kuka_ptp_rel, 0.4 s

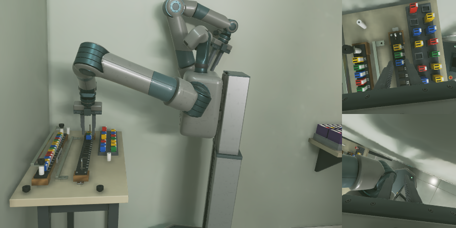R joints 155 -8 16 132 9 92 77, -6 -304 416, 33 -6 -94, -83 -50 -26, 30. L joints 113 25 -123 108 -75 47 -1, 585 46 70, 7 -26 -96, -96 -28 0, 37. Torso joints 687. Base. Camera 106 1353 545, 5 -97 -25, -99 -8 9

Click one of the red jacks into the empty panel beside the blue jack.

R: PTP_REL {A1 -0.18, A2 0.05, A3 0.10, A4 0.08, A5 0.11, A6 0.04, A7 0.04}
L: PTP_REL {A1 1.64, A2 -6.19, A3 2.94, A4 -2.90, A5 3.37, A6 1.52, A7 2.97}
